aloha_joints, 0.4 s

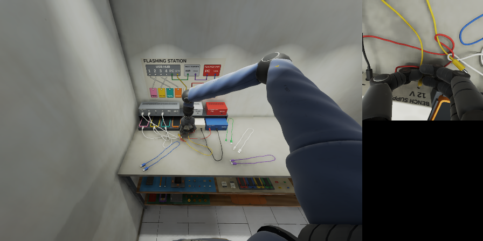R joints 100 27 -126 91 -57 3 65, 839 -175 26, 8 -1 -100, 1 100 -1, 0, tips 0 -12 159, 15 3 159, -15 10 160. Torso joints 755. Base. Camera 142 -18 760, 75 -11 -65, -15 -99 0
[1.740, 0.465, -2.203, 1.595, -0.991, 0.056, 1.128, 0.00, 0.000, -0.012, 0.159, 0.015, 0.003, 0.159, -0.015, 0.010, 0.160, 0.755, 0.000, 0.000, 0.000]

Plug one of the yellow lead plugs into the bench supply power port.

[1.739, 0.464, -2.203, 1.592, -0.990, 0.056, 1.127, 0.00, 0.000, -0.003, 0.154, 0.015, -0.002, 0.156, -0.015, 0.002, 0.156, 0.755, 0.000, 0.000, 0.000]
